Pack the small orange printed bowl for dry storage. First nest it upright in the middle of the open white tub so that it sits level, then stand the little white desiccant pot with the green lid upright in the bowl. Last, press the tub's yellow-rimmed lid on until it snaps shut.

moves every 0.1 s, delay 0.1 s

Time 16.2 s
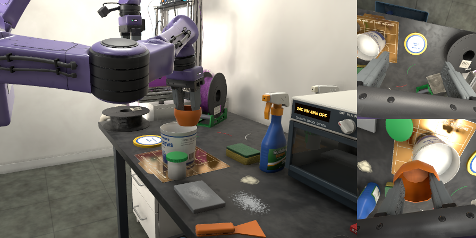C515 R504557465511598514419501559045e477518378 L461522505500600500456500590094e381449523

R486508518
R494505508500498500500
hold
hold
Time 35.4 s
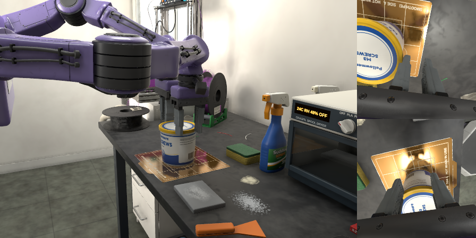C515 R508569455498600500411499455050e477514377 L490569490498600501456499590024e416481509

R498490503 L503489495
R496494507500500499474 L506494489500500499500
R496500508 L506501488
R498505505 L504506492
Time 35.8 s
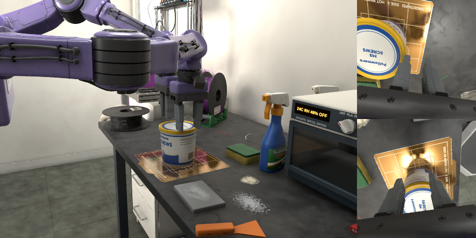C515 R507566457500600500410500456024e478513378 L492566488500600500456500590024e417481508

R499508503 L501507496
R499508501 L500507499
R500507500 L500507500
R500508500 L500509500
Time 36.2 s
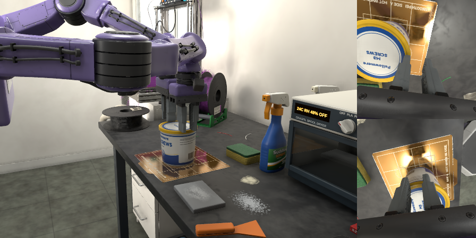C515 R506568457500600500410501456024e478514378 L492568487500600500456500590024e417482507

hold
hold
R500507500
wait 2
R500498500 L500498500e499500503
